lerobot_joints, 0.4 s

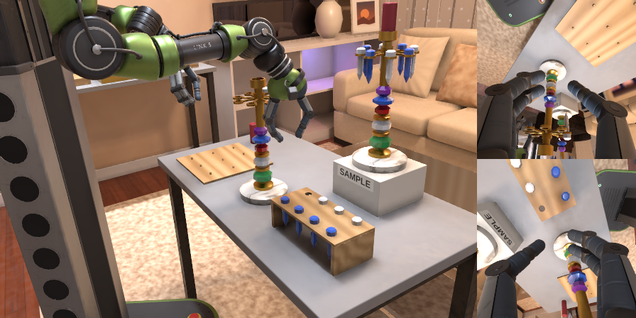R joints -34 0 92 -20 -56 -149, 471 3 224, 1 0 -100, -99 -14 -1, 31, tips 0 -25 145, 12 24 146, -12 23 146. L joints -22 -54 130 -45 -63 -69, 219 238 269, 31 -14 -94, 42 91 0, 31, tips 0 25 145, 12 -24 147, -12 -24 147. Torso joints 827. Base. Camera 379 -888 538, -3 92 -39, 100 1 -7
{"right_j1.pos": -33.7, "right_j2.pos": 0.3, "right_j3.pos": 91.8, "right_j4.pos": -19.6, "right_j5.pos": -55.9, "right_j6.pos": -148.8, "right_grip.pos": 25, "right_thumb_x.pos": 0.0, "right_thumb_y.pos": -24.7, "right_thumb_z.pos": 145.1, "right_index_x.pos": 11.5, "right_index_y.pos": 23.6, "right_index_z.pos": 146.3, "right_middle_x.pos": -11.5, "right_middle_y.pos": 23.5, "right_middle_z.pos": 146.4, "left_j1.pos": -21.9, "left_j2.pos": -54.1, "left_j3.pos": 130.4, "left_j4.pos": -45.2, "left_j5.pos": -62.7, "left_j6.pos": -68.9, "left_grip.pos": 25, "left_thumb_x.pos": 0.0, "left_thumb_y.pos": 24.7, "left_thumb_z.pos": 145.4, "left_index_x.pos": 11.5, "left_index_y.pos": -23.7, "left_index_z.pos": 146.6, "left_middle_x.pos": -11.5, "left_middle_y.pos": -23.8, "left_middle_z.pos": 146.7, "t1.pos": 827.5, "forward.pos": 0.0, "left.pos": 0.0, "turn_left.pos": 0.0}

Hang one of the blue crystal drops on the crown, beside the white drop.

{"right_j1.pos": -27.3, "right_j2.pos": -4.0, "right_j3.pos": 82.5, "right_j4.pos": -18.9, "right_j5.pos": -40.8, "right_j6.pos": -150.8, "right_grip.pos": 25, "right_thumb_x.pos": 0.0, "right_thumb_y.pos": -24.8, "right_thumb_z.pos": 145.0, "right_index_x.pos": 11.5, "right_index_y.pos": 23.7, "right_index_z.pos": 146.3, "right_middle_x.pos": -11.5, "right_middle_y.pos": 23.6, "right_middle_z.pos": 146.3, "left_j1.pos": -21.6, "left_j2.pos": -54.0, "left_j3.pos": 130.4, "left_j4.pos": -45.2, "left_j5.pos": -62.6, "left_j6.pos": -69.1, "left_grip.pos": 24, "left_thumb_x.pos": 0.0, "left_thumb_y.pos": 24.0, "left_thumb_z.pos": 145.8, "left_index_x.pos": 11.5, "left_index_y.pos": -24.0, "left_index_z.pos": 146.8, "left_middle_x.pos": -11.5, "left_middle_y.pos": -23.8, "left_middle_z.pos": 146.8, "t1.pos": 827.5, "forward.pos": 0.0, "left.pos": 0.0, "turn_left.pos": 0.0}
